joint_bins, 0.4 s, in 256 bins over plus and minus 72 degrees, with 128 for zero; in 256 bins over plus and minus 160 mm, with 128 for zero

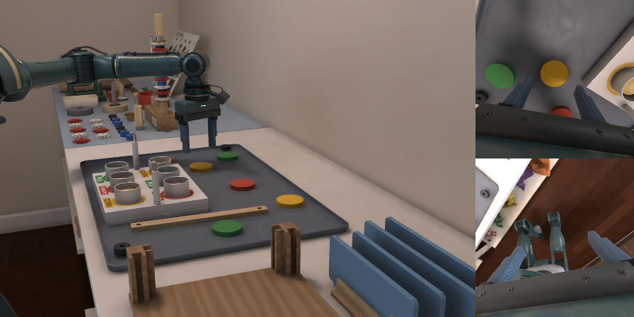R joints 121 50 -74 125 132 -108 85, 269 -175 296, -1 0 -100, 0 -100 0, 110. L joints 48 87 -46 83 88 -92 -40, 380 583 69, 0 -1 -100, -58 -82 0, 71. Torso joints 255. Base. Camera 860 -733 448, -26 92 -29, 96 27 -2

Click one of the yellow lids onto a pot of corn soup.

128 128 128 128 128 128 128 255 126 128 127 128 128 131 128 165 128 128 128 128
